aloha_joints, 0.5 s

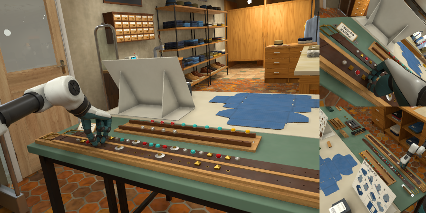R joints -15 47 116 34 -58 19, 399 -386 38, 0 0 -100, 100 6 0, 10, tips 15 33 124, 24 57 126, 6 59 125, -10 42 58, -22 41 52. Torso joints 418. Base. Camera -116 -975 343, 81 52 -27, 52 -85 -10
[-0.256, 0.821, 2.030, 0.585, -1.012, 0.325, 0.10, 0.015, 0.033, 0.124, 0.024, 0.057, 0.126, 0.006, 0.059, 0.125, -0.010, 0.042, 0.058, -0.022, 0.041, 0.052, 0.418, 0.000, 0.000, 0.000]

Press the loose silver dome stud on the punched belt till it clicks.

[-0.271, 0.864, 2.058, 0.596, -1.011, 0.366, 0.00, 0.015, 0.043, 0.125, 0.024, 0.051, 0.125, 0.006, 0.051, 0.126, -0.010, 0.040, 0.067, -0.021, 0.039, 0.060, 0.418, 0.000, 0.000, 0.000]
